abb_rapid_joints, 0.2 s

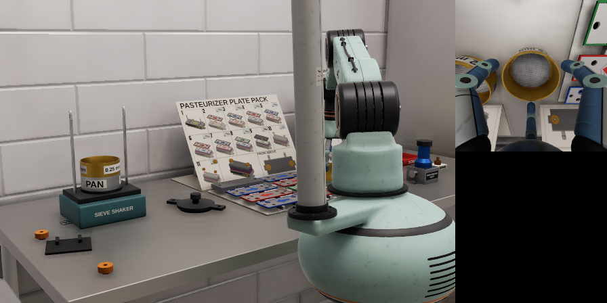R joints 41 62 53 3 62 -102, 500 -444 51, -1 1 -100, 51 86 0, 111, tips 0 -66 147, 54 31 147, -54 32 147. Torso joints 317. Base. Camera -769 907 460, 79 -58 -20, -59 -81 0
MoveAbsJ [41.1,62.4,53.1,3.1,62.0,-101.8], vmax, fine, tool0;
g_MoveTo 111.3;
Set_thumb [0.0,-65.8,146.9];
Set_index [53.9,31.3,146.7];
Set_middle [-54.3,31.5,146.8];
Set_torso [317.4];
Set_base [0.0,0.0,0.0];

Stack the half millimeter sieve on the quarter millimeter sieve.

MoveAbsJ [41.1,63.8,53.1,3.2,60.4,-101.8], vmax, fine, tool0;
g_MoveTo 96.8;
Set_thumb [0.0,-60.4,146.9];
Set_index [47.3,27.2,146.7];
Set_middle [-47.7,27.5,146.8];
